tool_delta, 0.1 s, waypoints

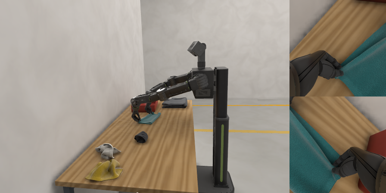R 25 648 2065, 47 87 -17, -82 50 28, 0, tips 14 31 105, 19 44 106, 3 42 105, -11 39 102, -24 40 92. L -87 645 1862, 50 86 -10, 75 -49 -44, 0, tips 13 -33 106, 19 -45 106, 4 -43 107, -10 -39 102, -23 -40 92. Base. Camera 676, -1 22 98, 100 6 0

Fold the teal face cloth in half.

R498503502500500500500t501517493i498490496m500496497r500500500l500500500 L499498502500499500500t502480492i498511496m500507497r500500500l500499500 B500500500
